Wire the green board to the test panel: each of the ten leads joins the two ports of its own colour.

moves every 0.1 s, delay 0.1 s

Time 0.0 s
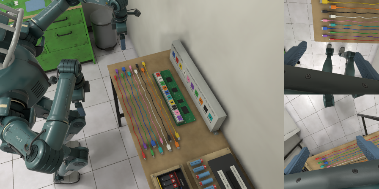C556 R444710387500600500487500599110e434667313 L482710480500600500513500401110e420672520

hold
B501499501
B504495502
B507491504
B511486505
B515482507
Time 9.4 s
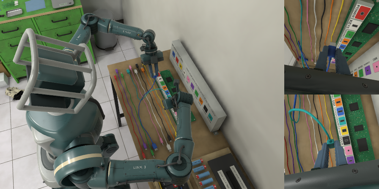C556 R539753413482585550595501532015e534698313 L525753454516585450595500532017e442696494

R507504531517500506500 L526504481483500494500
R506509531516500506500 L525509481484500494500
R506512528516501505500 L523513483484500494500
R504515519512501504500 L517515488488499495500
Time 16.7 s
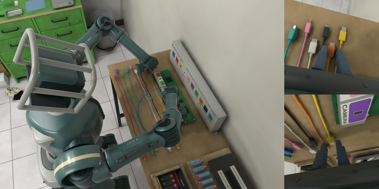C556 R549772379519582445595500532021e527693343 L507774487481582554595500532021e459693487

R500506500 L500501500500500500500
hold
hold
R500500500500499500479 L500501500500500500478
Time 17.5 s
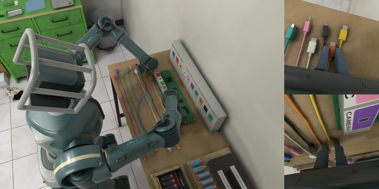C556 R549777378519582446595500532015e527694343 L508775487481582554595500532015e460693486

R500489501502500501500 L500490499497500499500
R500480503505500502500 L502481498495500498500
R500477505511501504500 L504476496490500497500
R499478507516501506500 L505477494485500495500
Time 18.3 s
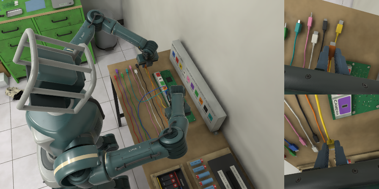C556 R549762383509596472595500532015e530684329 L511762483490596528595501532015e448688491

R498487519518500506500 L514488485482500494500
R499489521518500506500 L515490484482500493500
R499492522518500507500 L515492483482499493500
R498493523518499507500 L515494482483500494500
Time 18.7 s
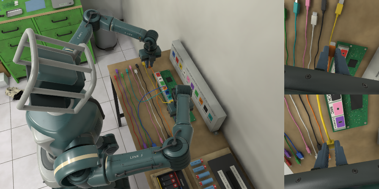C556 R548756392500600500595500531015e532684320 L517756476500600500595500532015e445689493

R498494523518500506500 L515495482483500494500
R499495524518500506500 L516496481482500494500
R498497524518500506500 L516496482482500494500
R498498524518500506500 L516497482482500494500
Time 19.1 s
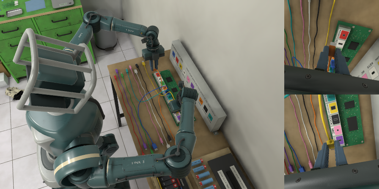C556 R548753402491596527595500532015e533690315 L524753468509596473595500532015e445692493

R498498524518500506500 L516499482482500493500
R498499524518500507500 L516500482482500493500
R499502523518500507500 L515501482482500494500
R499505523518500506500 L515504481482500494500e507514497
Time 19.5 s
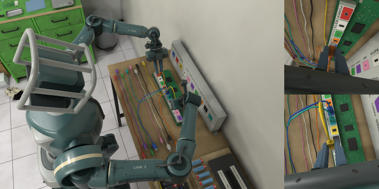C556 R547753413482584552595500532015e534699313 L531753460517584448595500532014e447698493

R498508522518500506500 L515508482482499494500
R498512519517500506500 L513512485483499494500
R499516514514500505500 L509516490486500495500
R499517508510500503500 L505517494490500496500
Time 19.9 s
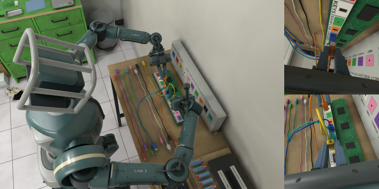C556 R547756422476565572595500532015e532713313 L537756452524565428595501532014e450706491

R499511503505500501500 L502511497
R500504501 L501504499499500499500
R500500500500500500500
hold
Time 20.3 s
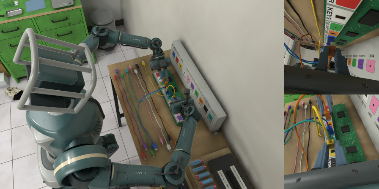C556 R547761425474557578595500532015e530721314 L539761451527557422595500532014e452711489

R499501500 L499500500
R498504500501500500500 L497505500
R497507500 L496509500499500500500
R498508500 L497510500
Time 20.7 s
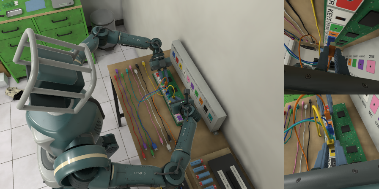C556 R546762425474556578595500532015e530721313 L538762451526557422595500532014e451712489

R499507500 L499508500
R500507500 L500507500
R500507500 L501507500
R500508500 L500508500
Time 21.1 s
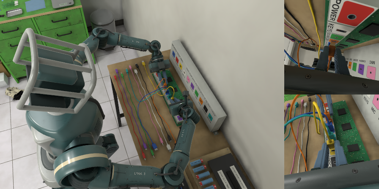C556 R546765424474556579595499532015e530723313 L537766451526556422595500532014e451714489

R500508500 L500511500
R500510500 L500514500
R500513500 L499517500
R500514500
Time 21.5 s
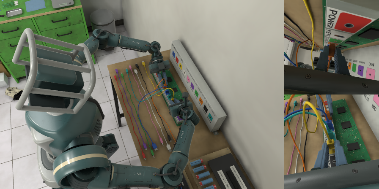C556 R546767424475556579595499531015e529725314 L538767451527555421595500532014e452715488

R500516500
L499508500502501502500
L499504500
R500508500 L500500500
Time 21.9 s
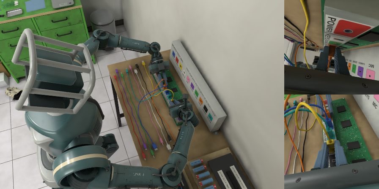C556 R546769424474554580595499531015e528727314 L538768451527555421595499532014e452716488

R500503500 L500498500
R500500500498500500500
R500498500
R500497500
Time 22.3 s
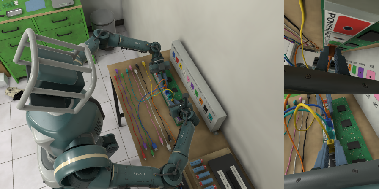C556 R546769424474555579595500532015e529726314 L538768451526556421595500532014e452715488

hold
hold
R500500500
hold
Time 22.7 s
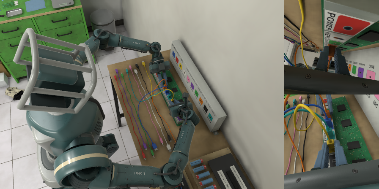C556 R546769425474556578595500532015e529725314 L538768451526556421595501531014e452715488

hold
hold
R500500500500500500510 L499498500500500500510
R500500500500500500509
hold
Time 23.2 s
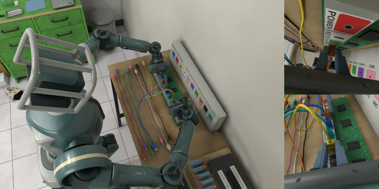C556 R546769425474556578595500532022e529725314 L538767451526557422595500532020e452715488

hold
R500497497499500500500 L498499503
R501489491497500499500 L495491509503500501500
R503484485494500497495 L490484514507500502492
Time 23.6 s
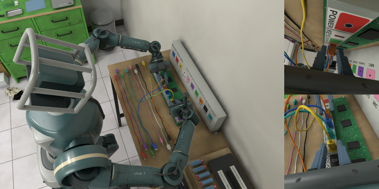C556 R546767424474557578595500532024e529725314 L537767452526557422595501532024e451715489

R503485483488500495500 L485484515512500504500
R502487482483500494500 L482486515516500506500
R501489482482500494500 L479488515518500506500
R500491480482500494500 L476491514518500506500
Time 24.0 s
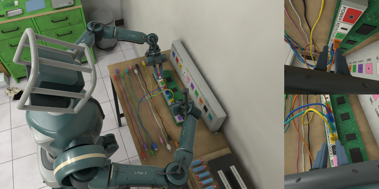C556 R547761416479573565595499532019e532713310 L530760458522573435595500532016e446706493

R499492479482500494500 L475493512518500507500
R498493479482500494500 L475495511518500507500
R497494480482500494500 L474496510518501506500
R496496480482500494500 L473497509517501506500
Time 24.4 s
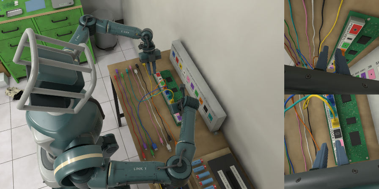C556 R546758407486590542595500532019e534700311 L519757464514590458595500532016e438698495

R495497479482500494500 L473498508517500506500
R495498478483500494500 L473499508518500506500
R495499479483500494500 L473500507518500506500
R495501479482500494500 L472501507518500507500
